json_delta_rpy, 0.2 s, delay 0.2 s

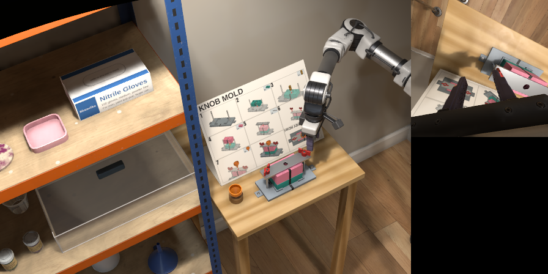R 603 179 131, 0 -1 -100, 12 99 -1, 50. Base. Camera 405 1450 1611, 28 -61 -75, -94 -32 -9

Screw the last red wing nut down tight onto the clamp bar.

{"arm": {"position": {"x": 6.4, "y": 12.1, "z": -14.0}}}
